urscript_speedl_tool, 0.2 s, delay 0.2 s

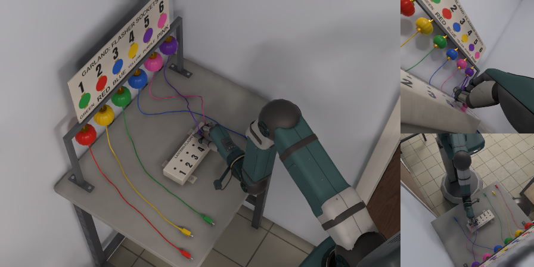R 26 1455 1003, -49 59 64, -24 -80 55, 0, tips 44 51 116, 22 48 120, 6 34 76. Camera 1501, 1 82 57, 100 -1 0

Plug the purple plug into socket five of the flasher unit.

speedl(in_tool([0.003, -0.001, 0.001, 0.00, 0.00, 0.00]), a=5)
rq_move(255)
set_thumb([0.040, -0.049, 0.025])
set_index([0.000, 0.011, 0.018])
set_middle([0.000, 0.000, 0.000])
